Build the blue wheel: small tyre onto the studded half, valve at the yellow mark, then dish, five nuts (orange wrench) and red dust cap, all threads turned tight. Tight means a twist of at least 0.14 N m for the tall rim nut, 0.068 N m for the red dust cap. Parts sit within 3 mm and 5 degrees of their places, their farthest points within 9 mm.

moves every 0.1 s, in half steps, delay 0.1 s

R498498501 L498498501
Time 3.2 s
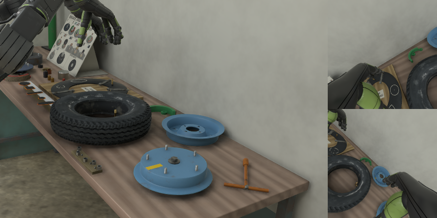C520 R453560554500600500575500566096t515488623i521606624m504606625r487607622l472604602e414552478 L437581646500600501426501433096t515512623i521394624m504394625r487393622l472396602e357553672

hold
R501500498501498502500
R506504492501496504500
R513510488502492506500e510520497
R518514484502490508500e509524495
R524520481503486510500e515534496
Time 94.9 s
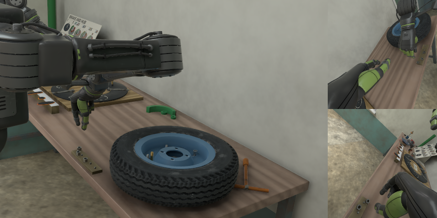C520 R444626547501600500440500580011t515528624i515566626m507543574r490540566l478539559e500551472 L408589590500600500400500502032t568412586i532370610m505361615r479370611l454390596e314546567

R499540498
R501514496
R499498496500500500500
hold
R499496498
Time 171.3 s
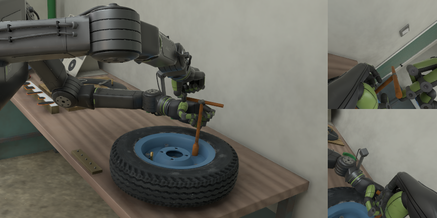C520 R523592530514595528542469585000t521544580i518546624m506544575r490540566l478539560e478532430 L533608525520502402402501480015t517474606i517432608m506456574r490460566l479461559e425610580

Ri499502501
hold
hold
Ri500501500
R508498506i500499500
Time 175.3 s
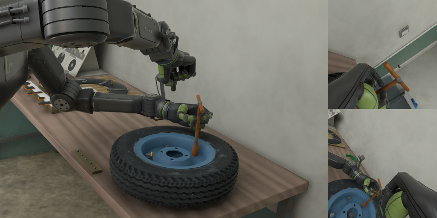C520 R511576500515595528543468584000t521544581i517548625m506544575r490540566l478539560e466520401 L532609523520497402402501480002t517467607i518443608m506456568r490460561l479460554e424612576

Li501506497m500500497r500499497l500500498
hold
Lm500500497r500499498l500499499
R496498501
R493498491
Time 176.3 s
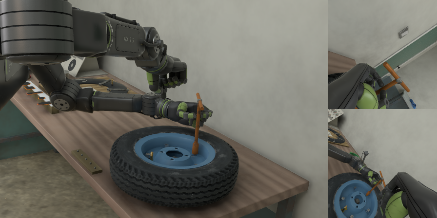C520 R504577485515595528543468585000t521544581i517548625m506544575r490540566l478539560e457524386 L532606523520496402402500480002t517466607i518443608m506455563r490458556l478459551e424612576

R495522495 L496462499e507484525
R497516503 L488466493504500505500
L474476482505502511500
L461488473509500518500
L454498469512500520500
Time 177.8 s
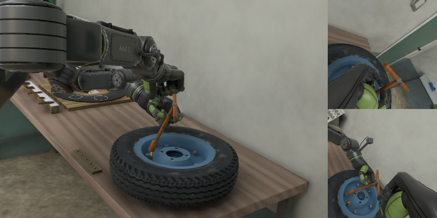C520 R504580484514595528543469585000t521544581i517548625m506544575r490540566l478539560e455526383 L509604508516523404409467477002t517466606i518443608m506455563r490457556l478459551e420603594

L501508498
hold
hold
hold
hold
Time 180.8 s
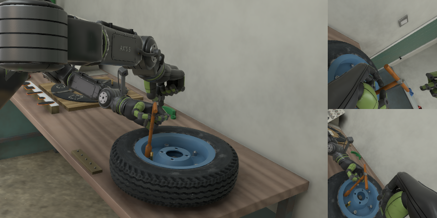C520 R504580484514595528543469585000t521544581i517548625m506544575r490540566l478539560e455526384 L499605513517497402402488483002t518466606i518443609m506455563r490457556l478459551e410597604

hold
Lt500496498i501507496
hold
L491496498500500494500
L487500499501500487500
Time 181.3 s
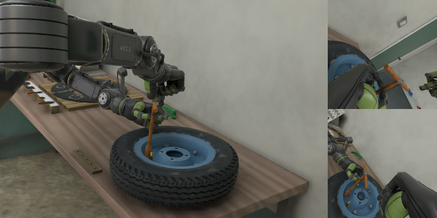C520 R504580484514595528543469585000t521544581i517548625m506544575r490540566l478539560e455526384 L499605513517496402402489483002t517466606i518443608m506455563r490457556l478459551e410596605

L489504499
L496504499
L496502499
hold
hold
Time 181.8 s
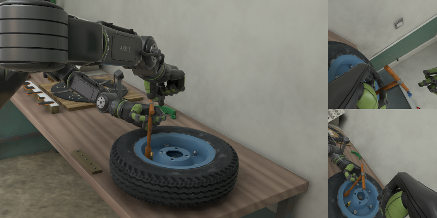C520 R504580484514595528543469585000t521544581i517548625m506544575r490540566l478539560e455526384 L497606513517496402402494483002t517466606i518443608m506455563r490457556l478459551e410595606

hold
R473502530 L498500501
R450508560 L500504500t501497498i501505497
R438510576500498500500 Lt500499499i500502499
R442510575 L498500501t500501500i500499500
R451518564 Lt500504501i500497500
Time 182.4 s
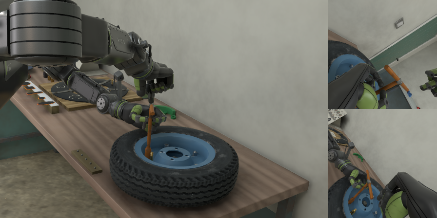C520 R496582494514595527543469585000t521544581i517548625m506544575r490540566l478539560e460525389 L497607513517496402402494483002t517466606i518443608m506455563r490457556l478459551e411595606

R465526547e533538536 Lt500506501i499494500
R483540528e524540525 Lt500509500i499489499m500501505r500500503l500500503
R495546518e518542518 L498498499t500505500m500502507r500501504l500501503
R492532525 L499498502503500497500t500502499m500502508r500502507l501502506
R488510539 L498498507509500495500i500499500m500500506r500501504l500501503
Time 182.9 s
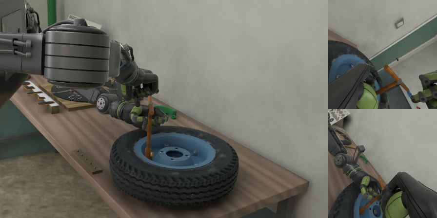C520 R489591506514595527543469585000t521544581i517548625m506544575r490540566l478539560e468536398 L497607513517496402402494483015t517475607i517433608m506457567r490458558l478459553e411595606

R496500559 L498498509511500495500m500499504r500499503
R514498571 L496498507509500495500m500499503r500500502l500500502
R542498559 L497496503505496496500r500500502
R566498535e513476546 L496496501503490497500
R574498496e501468512 L495496495501484498500r500500502l500500502
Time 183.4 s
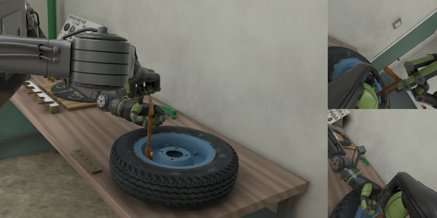C520 R493593521514595527543469585000t521544581i517548625m506544575r490540566l478539560e475539412 L497608515518502402402499482015t517474606i517432608m506457574r490459564l478460558e409595606

R568498460 L495496495501482498500r500501501
R543496432 L495496495500480500500r500501501l501500501
R513496420 L495498497500480500500
R473496427i499500500 L498498499500486500500
R443500445 L498498499
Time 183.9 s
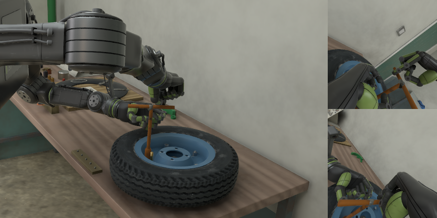C520 R506592511514595528543469585000t521544581i517549625m506544575r490540566l478539560e472532406 L497608516534503406406500466015t517474606i517432608m506457574r490460566l479460559e391613587

R424500480 Ll500501500
R421500514
R439498548i500498499e520520534
R466496570 Lt500500501
R501496577
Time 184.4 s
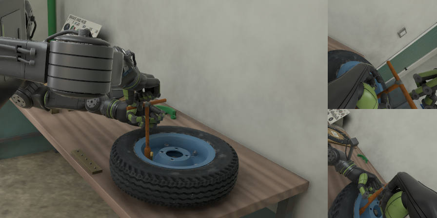C520 R490593508515595528543469585000t521544581i517548624m506544575r490540566l478539560e470539400 L497608515536503407407500464015t517474606i517432608m506457574r490460566l479461559e390615584

R534498569i500499500
R561500541
R574498506
R568498468i499503501
R550496440
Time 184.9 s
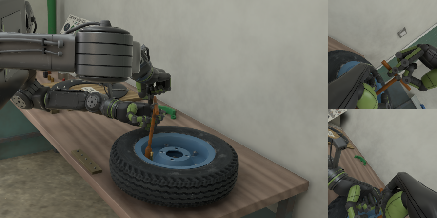C520 R500593522514595527543470585000t521544580i518545624m506544575r490540566l478539560e475537414 L497608516536503407407500464015t517474607i517432608m506457574r490460566l479461559e390615584

R518496422i499503501e476474444
R482498422
R448498442
R427500469
R421498508
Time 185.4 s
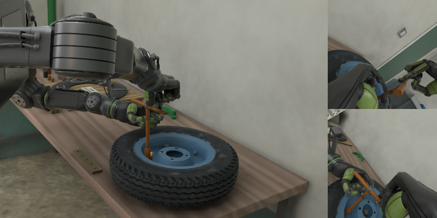C520 R502593505514595528543469585000t521544581i517550625m506544575r490540566l478539560e469534400 L497608515536503407407500464015t517474607i517432608m506457574r490460566l479461559e390614584

R430498540i500498499
R461498567e531516558
R491498579e535502573
R530498569i500499500
R555498549i500501501
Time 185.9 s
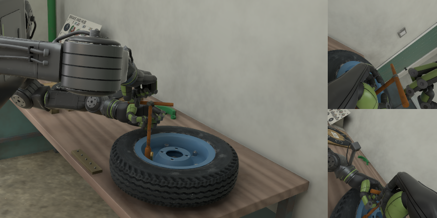C520 R489593516514595527543469585000t521544581i517547624m506544575r490540566l478539560e473540407 L497608515536503407407500464014t517474607i517432608m506457574r490460566l479461559e390614584

R572498513i500499500
R573496479i499503501
R553496446
R526496424
R490498422
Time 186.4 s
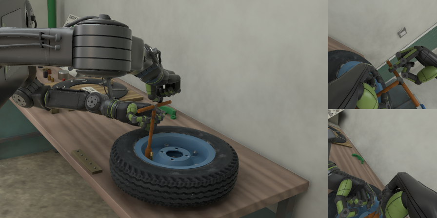C520 R506593517514595527543469585000t521544581i517548625m506544575r490540566l478539560e474534411 L497608516536503407407500464014t517474607i517432608m506457574r490460566l479461559e390614584

R456500433
R430498464e477514455
R420498496i500497499e491522482
R429498535 L498498501
R451496562i500498499
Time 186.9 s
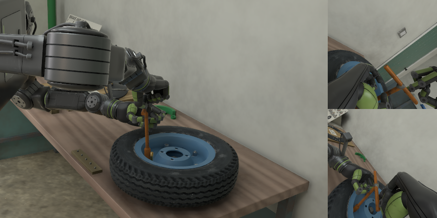C520 R494593504515595528543469585000t521544581i517550625m506544575r490540566l478539560e468537397 L497608516536503407407500464014t517473606i517432608m506457574r490460566l479461559e389615584

R484498577i500499500
R521500575i500499500
R553498554i500499500
R569498524i500501500
R570498484i500502501e498468501
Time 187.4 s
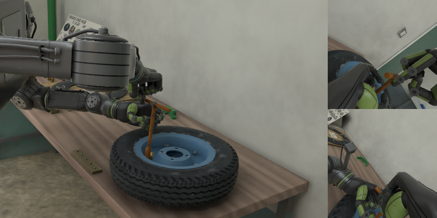C520 R494593521514595527543469585000t521544580i518546624m506544575r490540566l478539560e475540412 L497608516536503407407500464014t517474607i517432608m506457574r490460566l479461559e390615583

R561498452
R534496428
R500498419i499503501
R462498432
R435498454
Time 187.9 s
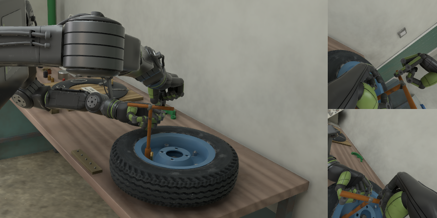C520 R506593509514595528543469585000t521544581i517548625m506544575r490540566l478539560e471533405 L497608516536503407407500464014t517474607i517432608m506457574r490460566l479461559e390614584

R421498491
R424498526i500498499
R444498559i500498499e526520549
R474498576i500499500
R510498580i499502501
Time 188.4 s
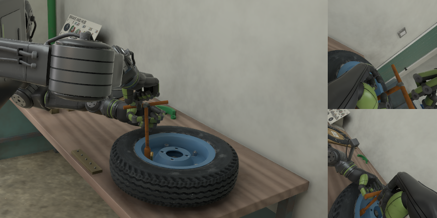C520 R489593509514595528543469585000t521544581i517547624m506544575r490540566l478539560e470540401 L497608516536503407407500464013t517473606i517432608m506457574r490460566l479461559e390615584

R546498568
R573498538i500501500
R588498502
R576496468e494460493
R552496448i500500501e488466472
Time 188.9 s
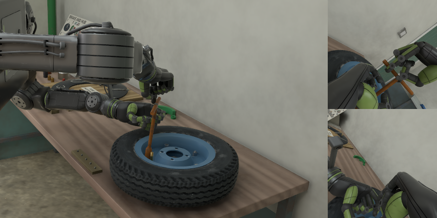C520 R503593523514595527543470585000t521544581i517547624m506544575r490540566l478539560e476537415 L497608516536503407407500464014t517474607i517432608m506457574r490460566l479461559e390615584

R528496444e486478466
R510500454
R501498473
hold
hold
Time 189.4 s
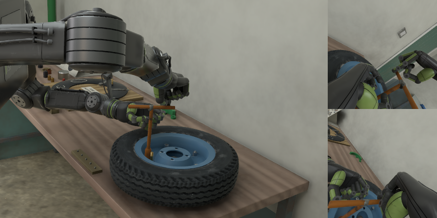C520 R510592512514595528542469585000t521544581i517549625m506544575r490540566l478539560e473532409 L497608516536503407407500464014t517474607i517432608m506457574r490460566l479461559e390615584

R501500496
Ri500498499
hold
L499498496
Ri499500500 L498498494
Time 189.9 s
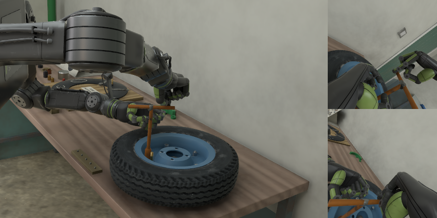C520 R510593512514595528542469585000t521544580i517548624m506544575r490540566l478539560e473532409 L497608516536503407407500464014t517474607i517432608m506457574r490460566l479461559e390615584

hold
hold
Ri500498499
hold
R497498490i500497499
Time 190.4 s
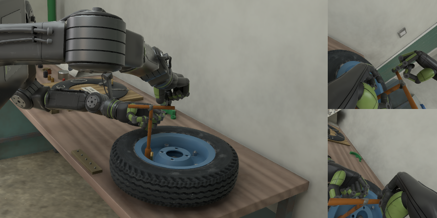C520 R510593512514595528542469585000t521544581i517549625m506544575r490540566l478539560e473532409 L497608515536503407407500464014t517474607i517432608m506457574r490460566l479461559e390615583

R495498481
R494500479i500499500
Ri500497499
Ri501495498
hold
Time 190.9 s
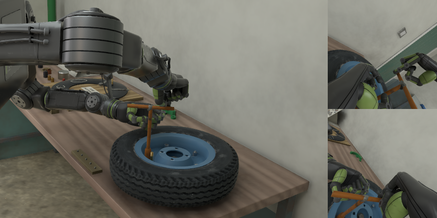C520 R509593510514595528542469585000t521544581i516552626m506544575r490540566l478539560e472532406 L497608515536503407407500464014t517474607i517432608m506457574r490460566l479461559e390615583

Ri501494498
R499498496i501490496 L499498496498500499500
R501498504i502488496 L499500490
R502498508 L501502487495500497500
R500498508i501493498 L501500487493500498500
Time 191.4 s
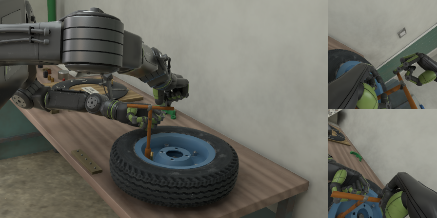C520 R510593511514595528542469585000t521544581i517549625m506544575r490540566l478539560e472532407 L497608515536502407407500464014t517474607i517432608m506457574r490460566l479461559e390615583

R498498509 L499500490495500497500t500495500i500505500
R496498509 L498498492498500499500
R496498509i500497499 Li500505500
R496498509 Li501505500
R495498512i500501500 L498498501i500505500
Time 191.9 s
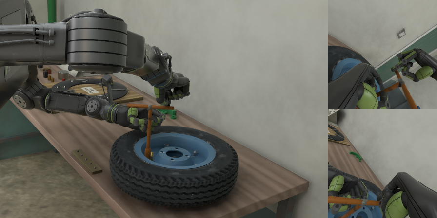C520 R510593513514595528543469585000t521544580i518544623m506544575r490540566l478539560e473532410 L498608513536498407407500464008t517469607i518437608m506457574r490460566l479461559e391615583

R495498512i500502501 Lt501498500i501505500
R492486517 Lt500497500i500505500
R488464524 Lt500496500i500505500
R489442522i499502501 Lt500496500i500503500
R493428512e489438513 Lt500499498i500502498
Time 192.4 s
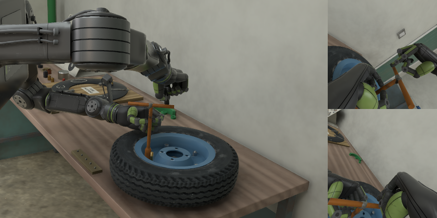C520 R509590518514595528543469585000t521544580i518546624m506544575r490540566l478539560e474531413 L498608513536498407407500464002t517467607i518443608m506457574r490460566l479461559e391615583

R510436483e484446494 Lt501497497i501504497m500500498r500500498l500499498
R531462448 Lt501495496i501506496m500500497r500500497l501500497
R549482422 Li501505497m500500497l501499497
R555492414 Lt500494498i501507497m500500497r500500497l501499497
R554496412500500500500 Lm500500497r500500497
